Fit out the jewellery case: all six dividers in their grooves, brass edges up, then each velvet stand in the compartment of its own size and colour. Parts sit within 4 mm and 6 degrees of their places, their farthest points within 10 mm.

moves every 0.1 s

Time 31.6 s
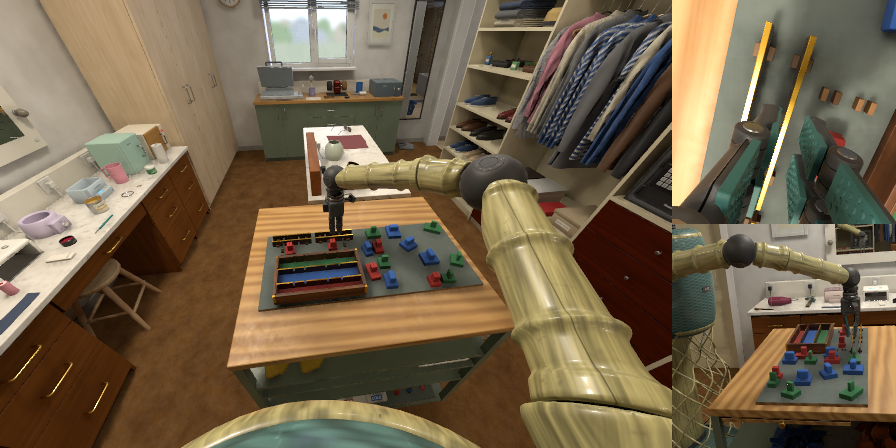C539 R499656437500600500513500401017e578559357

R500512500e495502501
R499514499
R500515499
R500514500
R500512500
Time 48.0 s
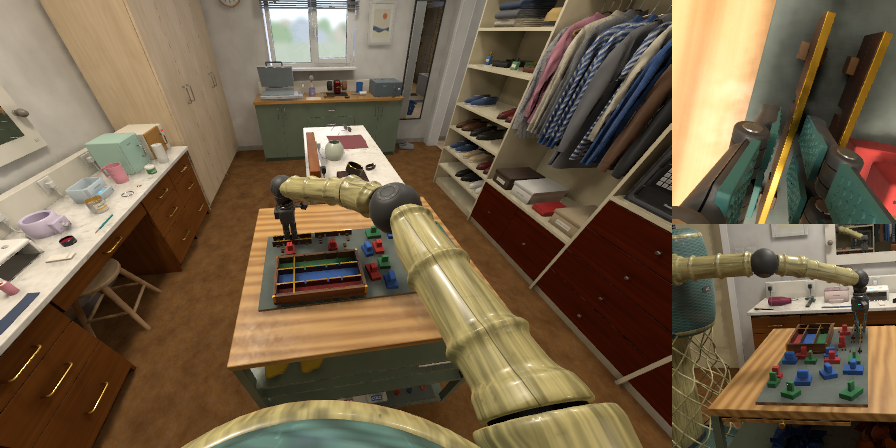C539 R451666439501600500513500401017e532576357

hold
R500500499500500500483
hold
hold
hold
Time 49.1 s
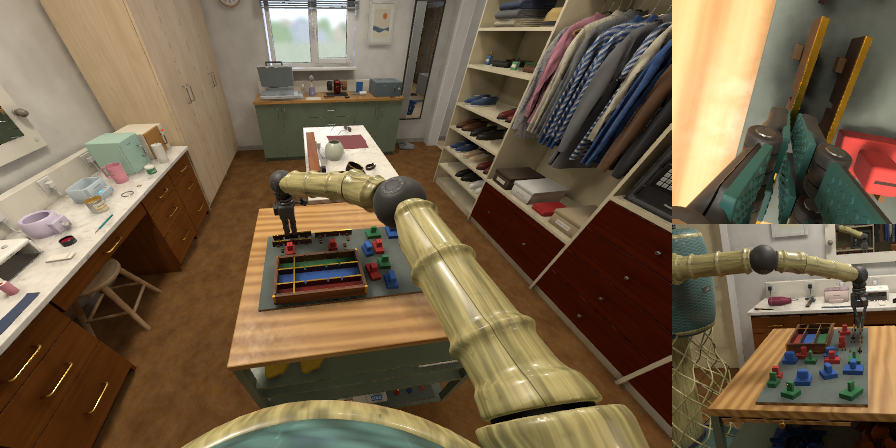C539 R452659438501600501513501401005e535570358

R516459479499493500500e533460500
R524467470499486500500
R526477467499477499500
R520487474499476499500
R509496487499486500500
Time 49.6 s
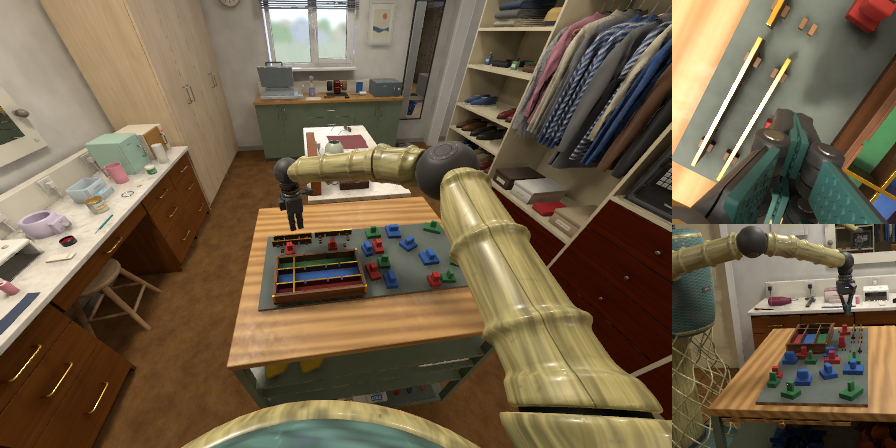C539 R462643425502600502541501409000e555552358

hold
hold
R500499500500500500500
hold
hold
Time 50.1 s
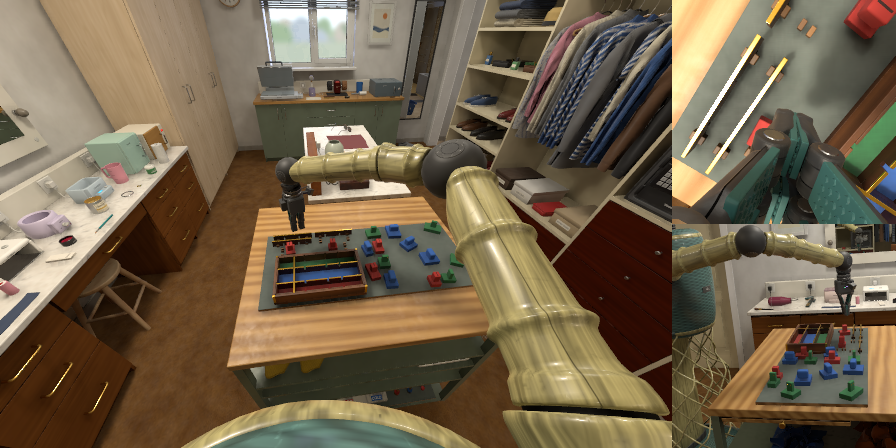C539 R462642424501600502544501410000e556552357

hold
hold
R497494503500501500528
R494488508500503500500
R487488517500509500500
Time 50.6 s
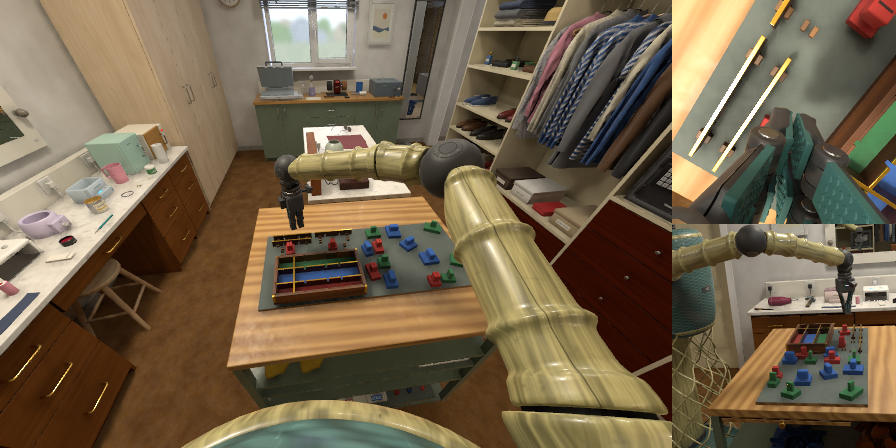C539 R461641425501600502543501410003e554551357

R482494524500514500500
R480503527500517500500
R482511525500517500500
R488525518501513500500
R492536511501507500500
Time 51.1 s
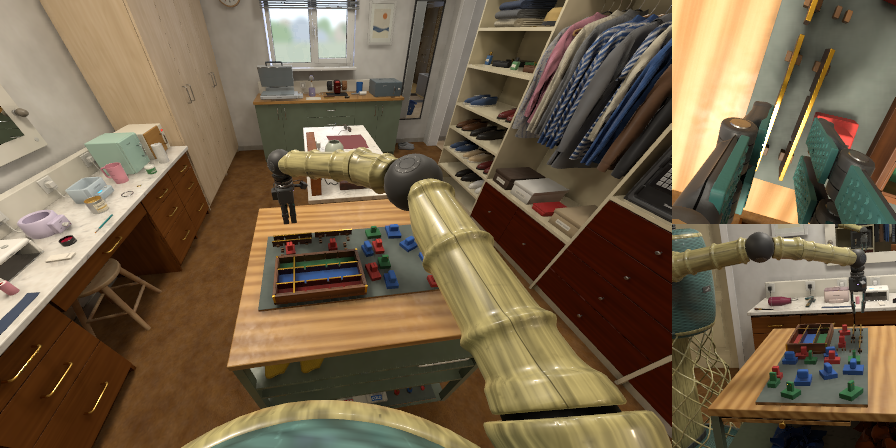C539 R453643438501600500516500401028e537561357

R496534505500503500500
R499524501
R501511500
R500503499
hold
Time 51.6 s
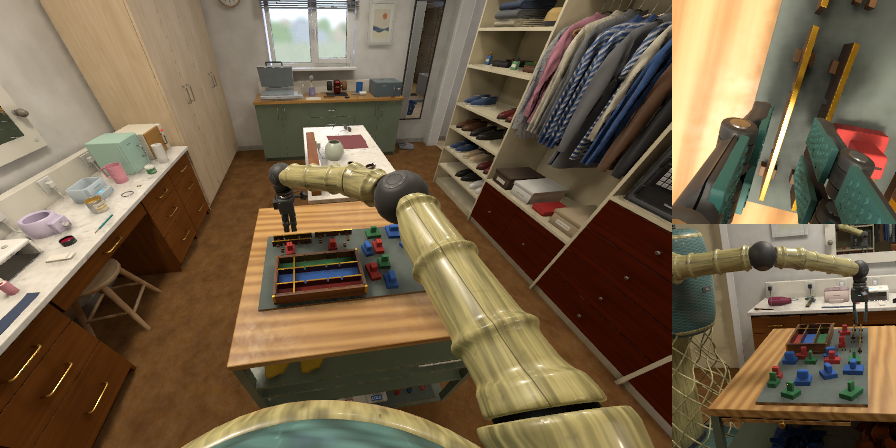C539 R451654439501600500514500401028e534568358

hold
hold
hold
R500503500500500501489
R500508500
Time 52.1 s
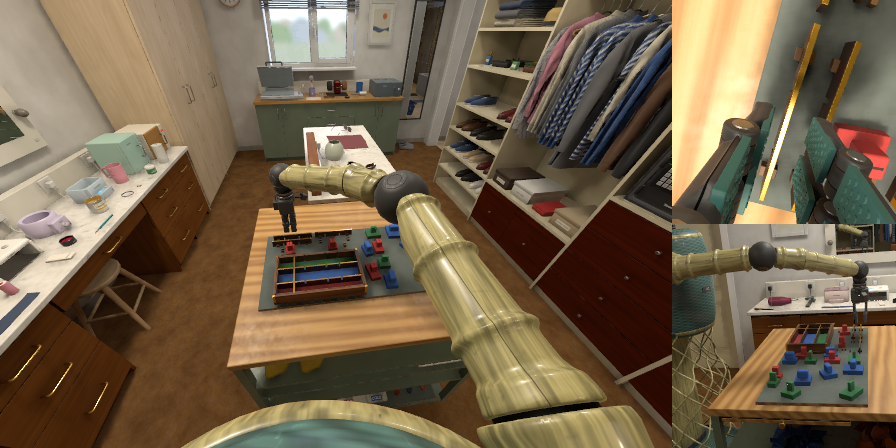C539 R451655439501600500514500401019e534568358

R500512500
R500513500
R500514499
R500514499
R500513500
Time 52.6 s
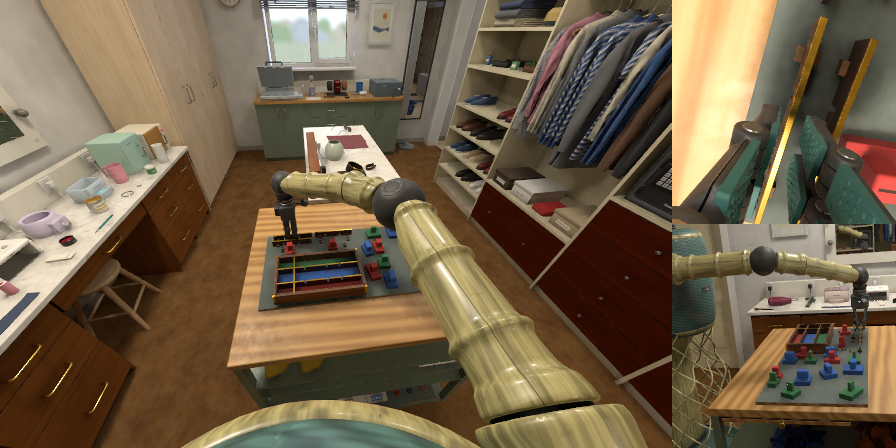C539 R451662439501600500514500401017e534573358

R500511500
R500508500
R500505500
hold
hold
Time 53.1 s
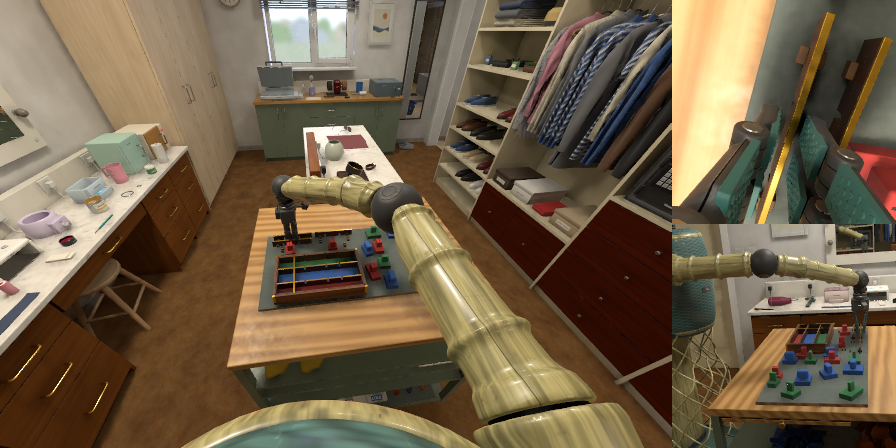C539 R451666439500600500514500401017e533575358

R500500500500500500483
hold
hold
hold
hold
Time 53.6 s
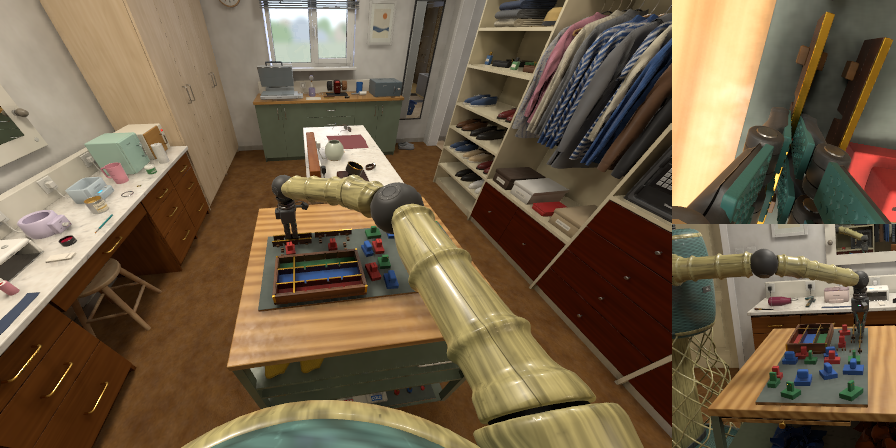C539 R452666439500600500514500401004e533576358

hold
R500496500
R500492500
R500490500
R500490500
R500491500
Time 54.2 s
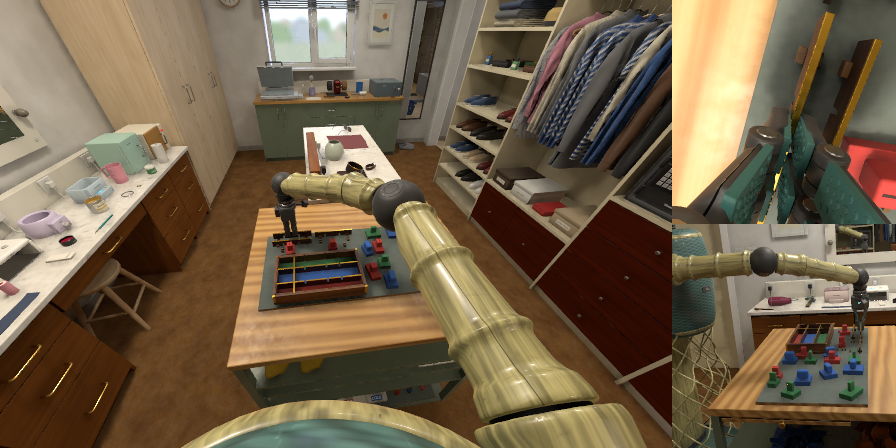C539 R452663439500600500514500401004e534573358

R500494500
hold
R500499499
hold
hold
